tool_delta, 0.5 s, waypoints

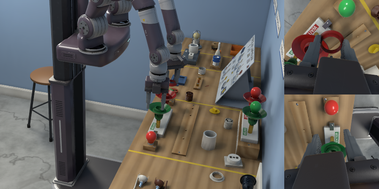R 99 802 1406, 0 100 0, -100 0 10, 50. L 186 832 1706, 0 100 1, 94 -1 35, 44. Base. Camera 1792, 3 47 88, 100 -5 0

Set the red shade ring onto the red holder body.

R500500500 L448452508501499496497
